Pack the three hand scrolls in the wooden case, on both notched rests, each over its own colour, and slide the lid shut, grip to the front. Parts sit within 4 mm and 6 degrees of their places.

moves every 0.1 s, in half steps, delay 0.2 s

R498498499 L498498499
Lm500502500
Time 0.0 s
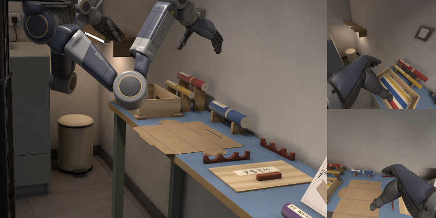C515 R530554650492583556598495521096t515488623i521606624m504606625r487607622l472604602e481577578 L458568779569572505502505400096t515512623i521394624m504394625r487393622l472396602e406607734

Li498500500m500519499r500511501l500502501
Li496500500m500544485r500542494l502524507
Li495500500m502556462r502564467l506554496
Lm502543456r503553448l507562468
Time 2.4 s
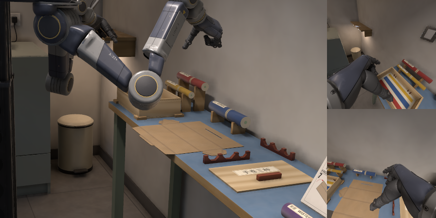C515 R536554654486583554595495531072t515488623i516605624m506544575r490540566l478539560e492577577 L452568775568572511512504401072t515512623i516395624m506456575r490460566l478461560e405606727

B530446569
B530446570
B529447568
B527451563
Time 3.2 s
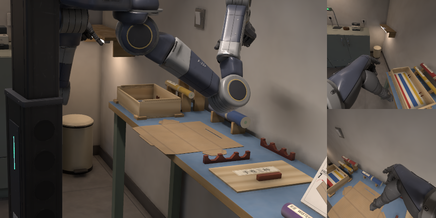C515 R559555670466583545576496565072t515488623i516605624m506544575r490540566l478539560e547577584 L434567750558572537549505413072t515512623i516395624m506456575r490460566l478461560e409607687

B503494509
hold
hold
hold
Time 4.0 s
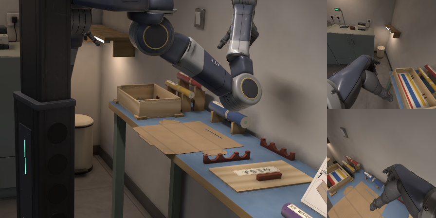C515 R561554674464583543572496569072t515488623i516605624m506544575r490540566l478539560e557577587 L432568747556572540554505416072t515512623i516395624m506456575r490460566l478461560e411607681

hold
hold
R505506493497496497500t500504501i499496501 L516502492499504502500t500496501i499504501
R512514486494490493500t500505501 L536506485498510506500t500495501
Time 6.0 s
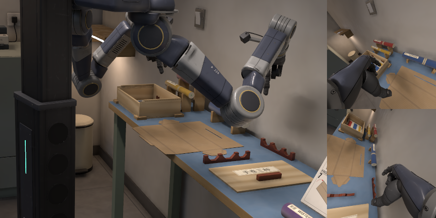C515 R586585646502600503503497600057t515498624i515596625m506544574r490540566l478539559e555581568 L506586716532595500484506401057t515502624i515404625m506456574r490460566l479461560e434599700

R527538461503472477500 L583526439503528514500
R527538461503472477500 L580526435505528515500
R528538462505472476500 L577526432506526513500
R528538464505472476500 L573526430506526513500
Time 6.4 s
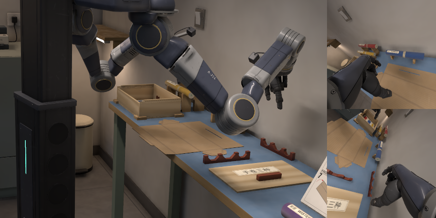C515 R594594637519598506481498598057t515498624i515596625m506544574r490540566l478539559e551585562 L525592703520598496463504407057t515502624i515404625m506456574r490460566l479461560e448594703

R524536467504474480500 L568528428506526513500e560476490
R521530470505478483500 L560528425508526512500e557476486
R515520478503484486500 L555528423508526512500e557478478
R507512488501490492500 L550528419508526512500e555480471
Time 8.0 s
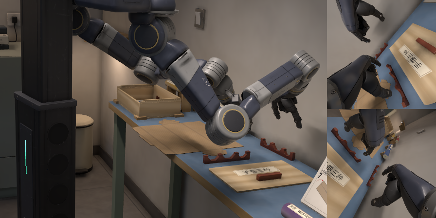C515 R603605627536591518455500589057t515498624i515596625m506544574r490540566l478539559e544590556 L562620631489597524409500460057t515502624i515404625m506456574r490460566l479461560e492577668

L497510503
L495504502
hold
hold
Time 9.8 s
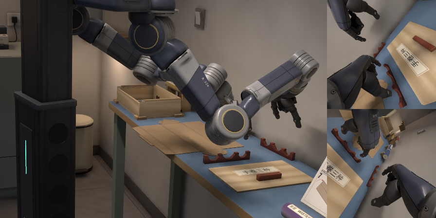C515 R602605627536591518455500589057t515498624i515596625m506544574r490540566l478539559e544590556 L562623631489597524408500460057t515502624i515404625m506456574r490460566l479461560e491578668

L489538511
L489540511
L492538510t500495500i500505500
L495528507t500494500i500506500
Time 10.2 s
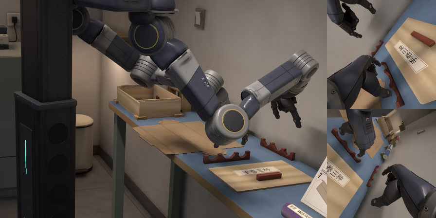C515 R602605627536591518455500589057t515498624i515596625m506544574r490540566l478539559e544590556 L560629632490597524408500461057t515502624i515404625m506456574r490460566l479461560e489581670

L496518505
L497508503t500495500i500506500
Lt500495500i500501500
L495504502t500495500
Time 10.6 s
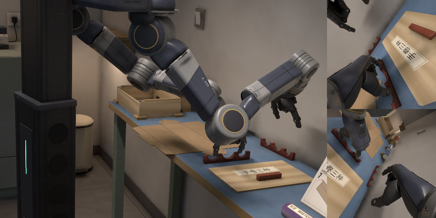C515 R602605627536591518455500589057t515498624i515596625m506544574r490540566l478539559e544590556 L559636633490597524408501461050t515497624i515409625m506456574r490460566l479461560e487584670

Lt499495500
Lt499500500i500503500
Lt500492500i501512501m500500499r500500499l500500499
Lt501484499i501521500m500500497r500500497l501500497
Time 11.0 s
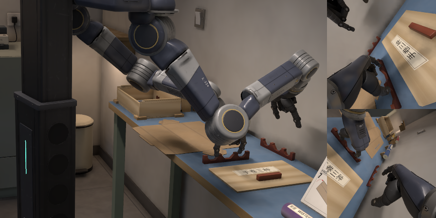C515 R602605627536591518455500589057t515498624i515596625m506544574r490540566l478539559e544590556 L559636634491597524408501461046t515493624i515408625m506456574r490460566l479461560e486584670

Lt502477498i502526499
Lt502477498i502524499m500500497r500500497
Lt502476498m500500497r500500497l501500497
R498500504 Lt501482499i501518500m500500497
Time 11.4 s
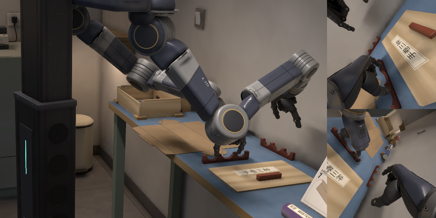C515 R602605627536591518455500589057t515498624i515596625m506544574r490540566l478539559e544590556 L559636634490597524408501461044t515492624i515411625m506456572r490460564l479461557e486584670

R497506514 L497498501t501489500i501512500m500500497r500500497
R494512530 L496494500t501499500i501503500m500500497r500499498l500499499
R489522554500498500500 L497472501t502498500i501504500m500500499e508488507
R485532574 L495450507t501497500i500505500e511482515
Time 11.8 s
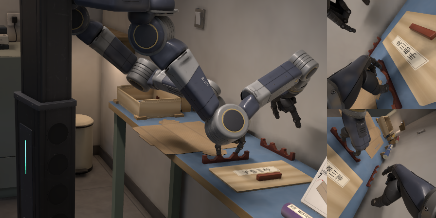C515 R602605628536591518455500589057t515498624i515596625m506544574r490540566l478539559e544591556 L559635634491597524408501461034t514485624i515417626m506456568r490460561l479461555e487584670

R483536584 L484448530500498500500t500489499i500511499
R483536586 L470458557500496500500t500487498i500512498r500499500
R487528564e510494530 L470474559500496500500t500497500i500505500m500500507r500501507l500501506
R492512529501498498500 L483490532t500499501i500503501
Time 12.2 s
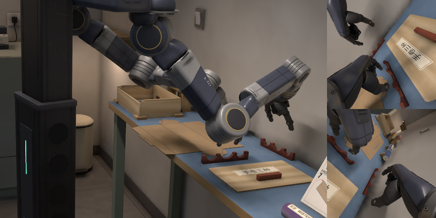C515 R600612643536592519454500589057t515498624i515596625m506544574r490540566l478539559e546591563 L558627636490597524408500461027t516482624i515424626m506456567r490459560l479460554e487582674

Lt499500501i499502501m500500506
Li500505500
Lt500495500i500506500
Lt500495500i500506500
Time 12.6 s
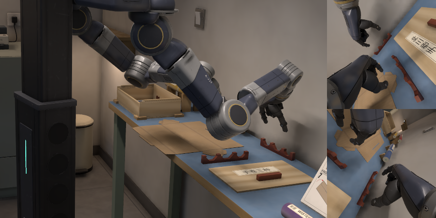C515 R599616652536591519453500588057t515498624i515596625m506544574r490540566l478539559e547591567 L554624644490597524409500459017t515476624i515431626m506456573r490460566l479461560e484583680

Li500505500
Lt500496500i500506500
Lt500496500i501506500
Lt500496500i501506500
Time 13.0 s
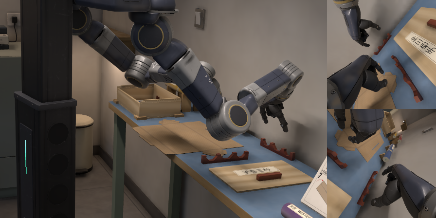C515 R599616652536591519453500588057t515498624i515596625m506544574r490540566l478539559e547591567 L554624644490597524409500459009t515471624i515437626m506456574r490460566l479461560e484583680

Lt500496500i501506500
Lt500496500i501506500
Lt500495500i500506499
R497494497 Lt500495500i500504499
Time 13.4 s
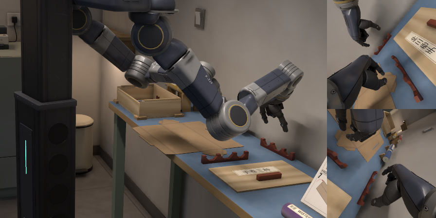C515 R599616652536591519453500588057t515498624i515596625m506544574r490540566l478539559e547591567 L554624644490597524409500459001t515466624i516444626m506456574r490460566l479461560e484583680

R500482485502500496500 Lt500495500
R503466467502500494500 L498498495t500504500i499491500
R504448441504500491500 L505492478504500502500t500513500i498481501
R505434429506500490500 L513486458509502504500t500522500i499475500
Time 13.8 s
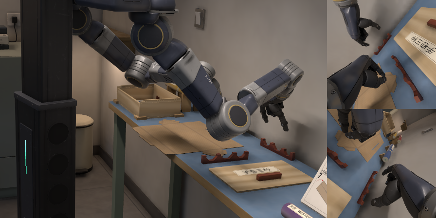C515 R599615651537591520453500588057t515498624i515596625m506544574r490540566l478539559e546591566 L554624644490597524409500459000t515462625i517449625m506456574r490460566l479461560e484583680

R505434429506500490500 L521482433517504507500t500526500i499473500
R506442438506500491500 L524484424519504508500t500528499i500474499
R505458457502500494500 L518496445513502505500t500522499i500479499
R502472475502500496500 L507510473507502503500
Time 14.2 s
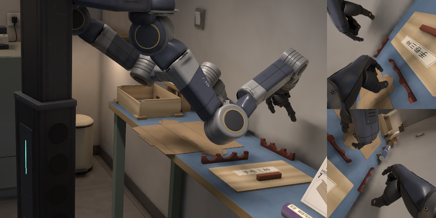C515 R601602637544587523453500588057t515498624i515596625m506544574r490540566l478539559e544591558 L557622635487594531408500461025t515480625i515424626m506456574r490460566l479461560e490579671

R497484490 L500514496t500506500i500495500
L496512505
R498498499 L494508504
L495504502
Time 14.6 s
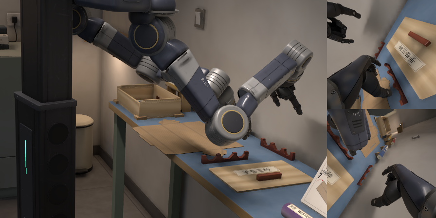C515 R602595630547585525453500588057t515498624i515596625m506544574r490540566l478539559e544591555 L560623627484591538408500462057t515502624i515404625m506456574r490460566l479461560e494575660

L497500501
hold
hold
hold
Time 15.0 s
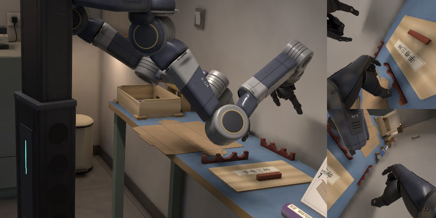C515 R602595629547585525453500588057t515498624i515596625m506544574r490540566l478539559e544590555 L560624628485591538408500462058t515503624i515404626m506456574r490460566l479461560e494576661

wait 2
L497508503
L495518507
L491528511500498500500
L490536515e492510510
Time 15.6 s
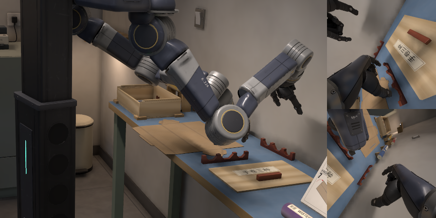C515 R602595629547585525453500588057t515498624i515596625m506544574r490540566l478539559e544590555 L559625629485591538408500462058t515503624i515404626m506456574r490460566l479461560e493576661

L491538516
L492534514t500496500i500504500
L491526511t500495500
L494514509i500504500
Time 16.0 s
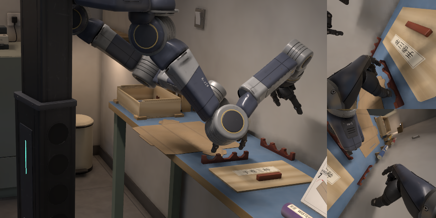C515 R602595629547585525453500588057t515498624i515596625m506544574r490540566l478539559e544590555 L558633632484591537408500461058t515503624i515404626m506456574r490460566l479461560e492579663

L496506505t500496500i500499500
Lt500496500
L497500501t500496500
Lt500496500
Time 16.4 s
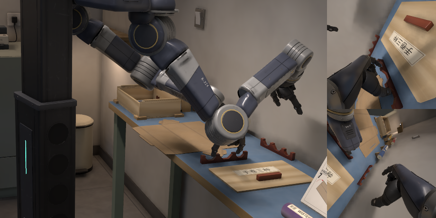C515 R602595629547585525453500588057t515498624i515596625m506544574r490540566l478539559e544590555 L558636633484591537408500461050t515497625i515407626m506456574r490460566l479461560e490581664

Lt500496500
Lt500496500
Lt500496500
Lt499500500i500501500
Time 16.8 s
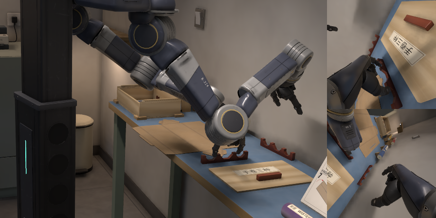C515 R602595629547585525453500588057t515498624i515596625m506544574r490540566l478539559e544590555 L558637633484591537408500461047t515493624i515406626m506456574r490460566l479461560e490581664

Lt500493500i500510501m500500499r500499498l500500499
Lt501485499i501519501m500500497r500500497l500500497
R497500503 Lt502478497i501523500l501500497
R495508513 L496494498i501521500m500500497r500500497
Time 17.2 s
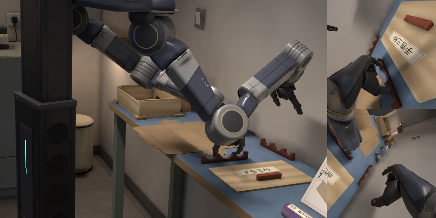C515 R602595629547585525453500588057t515498624i515596625m506544574r490540566l478539559e544590555 L558637633484591537408500461045t515491625i515407626m506456574r490460566l479461559e490581664

R491522527 L496486498t501477497i501522499m500500497r500500497l501499497
R486540546 L497464501m500500497
R481556563e489516521 L494446509m500500497r500500497
R480564572 L485448533500498500500m500500497r500500497l500500498
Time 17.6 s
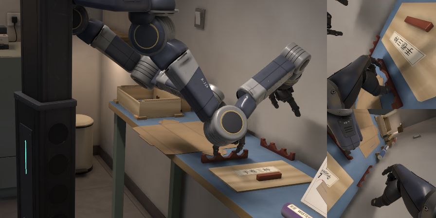C515 R601599634546585525453500588057t515498624i515596625m506544574r490540566l478539559e543591556 L557634633484591538408500461043t516490624i515409626m506456570r490460562l479460556e490581664

R479566573 L474460559500494500500t501481496i501518496m500500497l500500498
R481560568501500498500 L465474576500492500500t499507502i499501500m500500507r499500506l500501505e476508566
R489534539 L474488554t499507503i499501501l500501506
Lt499507503i499498502m500500507
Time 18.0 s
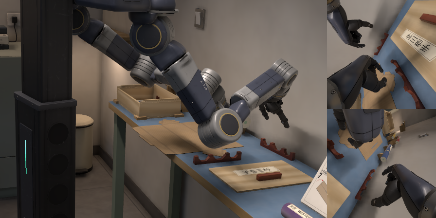C515 R598613649546585525453500588057t515498624i515596625m506544574r490540566l478539559e541595562 L554624642484592537409500459002t516463621i516436624m506456566r491460559l479460553e489580672

R497498497
R499498497 L499498497t500496500i500505500
Lt500495500i500505500
R497498503 Li500505500
